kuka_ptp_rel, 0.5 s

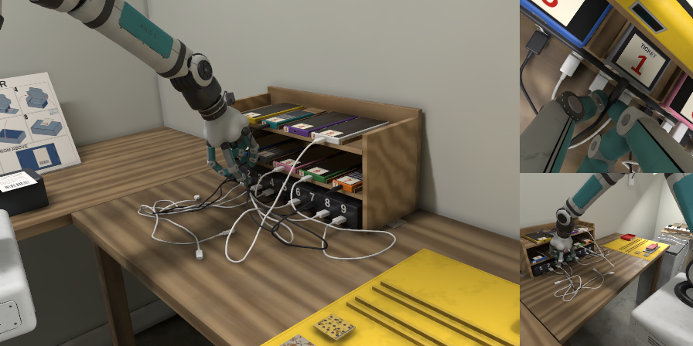R joints -19 23 105 -13 25 127, 665 188 86, 47 6 -88, -9 -99 -11, 30, tips 0 -11 149, -20 7 93, 8 4 146, -29 39 146, -46 -15 147. Torso joints 549. Base. Camera 165 -793 459, 45 83 -34, 87 -50 -7

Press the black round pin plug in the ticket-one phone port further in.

PTP_REL {A1 0.27, A2 -0.03, A3 0.54, A4 0.41, A5 -0.49, A6 -0.42}
GRIP(31.0)
